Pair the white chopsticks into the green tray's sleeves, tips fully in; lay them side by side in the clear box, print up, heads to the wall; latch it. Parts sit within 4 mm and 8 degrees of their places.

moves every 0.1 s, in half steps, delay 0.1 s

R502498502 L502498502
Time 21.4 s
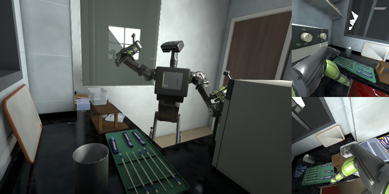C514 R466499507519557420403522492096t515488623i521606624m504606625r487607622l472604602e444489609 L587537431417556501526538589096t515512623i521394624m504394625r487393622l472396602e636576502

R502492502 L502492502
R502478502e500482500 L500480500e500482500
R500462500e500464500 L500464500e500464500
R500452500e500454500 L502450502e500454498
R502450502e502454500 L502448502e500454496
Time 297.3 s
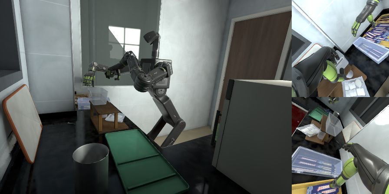C514 R386558563502598479508479403096t515477617i521617618m504617619r487617615l472613596e424530655 L442536521485599504598514513019t517477607i517430607m506457574r490460566l478461559e500529460

hold
hold
hold
hold
hold
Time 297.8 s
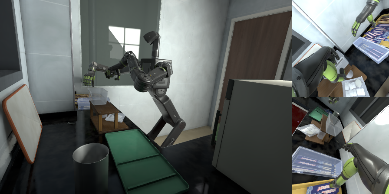C514 R386558563502598479508479403096t515477617i521617618m504617619r487617615l472613596e424530655 L441536521485599504598514513019t517477607i517430607m506457574r490460566l478461559e500529460

done
